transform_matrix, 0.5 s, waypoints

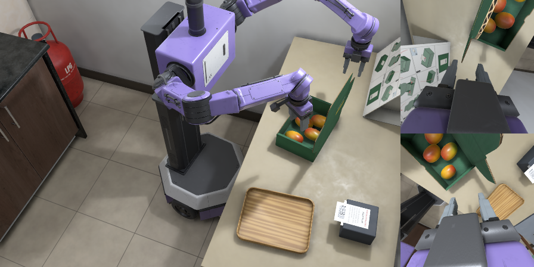R 532 -110 1055, 10 7 -99, 86 -51 5, 51. L 615 231 1047, 3 -6 -100, -99 -13 -2, 45. Base. Camera 786 -1059 2251, -36 49 -79, 86 51 -7
right matrix: 0.500 0.861 0.096 0.532 0.859 -0.507 0.075 -0.110 0.113 0.045 -0.993 1.055; gripper: 0.051
left matrix: 0.127 -0.992 0.029 0.615 -0.990 -0.128 -0.064 0.231 0.067 -0.020 -0.998 1.047; gripper: 0.045
base: 0.000 0.000 0.000

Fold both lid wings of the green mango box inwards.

right matrix: 0.153 0.986 0.064 0.588 0.853 -0.165 0.496 -0.145 0.499 -0.021 -0.866 1.029; gripper: 0.049
left matrix: -0.048 -0.999 0.008 0.626 -0.998 0.047 -0.050 0.226 0.050 -0.010 -0.999 1.058
